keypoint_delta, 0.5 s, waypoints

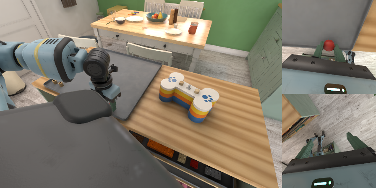R 455 235 -140, 0 100 1, 70 0 -72, 110. L -132 427 345, 1 100 0, 83 0 -56, 34. Base. Head 46 46. Camera 465, 0 72 70, 100 0 0

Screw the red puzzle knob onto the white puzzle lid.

L508481501496499502504499497
